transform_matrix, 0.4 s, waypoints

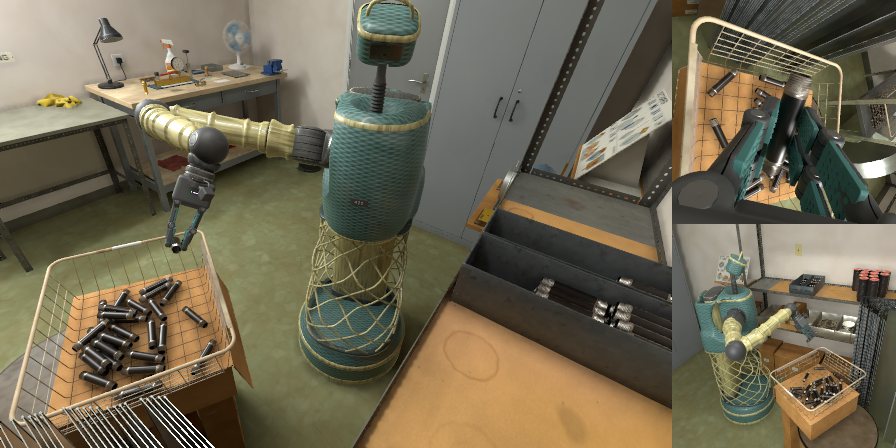R 652 -347 1089, 60 -13 -79, 43 -78 45, 21. Base. Camera 1150 143 1587, -79 -18 -58, -26 96 6
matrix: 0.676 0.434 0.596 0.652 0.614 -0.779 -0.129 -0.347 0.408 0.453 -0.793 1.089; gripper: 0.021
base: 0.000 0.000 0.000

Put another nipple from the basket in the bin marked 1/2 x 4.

matrix: 0.579 0.542 0.609 0.655 0.675 -0.737 0.015 -0.202 0.457 0.403 -0.793 1.140; gripper: 0.000
